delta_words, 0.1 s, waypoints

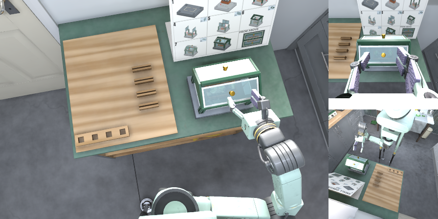R 251 776 205, -15 65 75, 98 1 19, 66. Base. Camera 1035, 1 98 22, 100 -1 0

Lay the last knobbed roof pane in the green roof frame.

R left 1 up 20 near 12 tipaway 0 open 4 B500500500
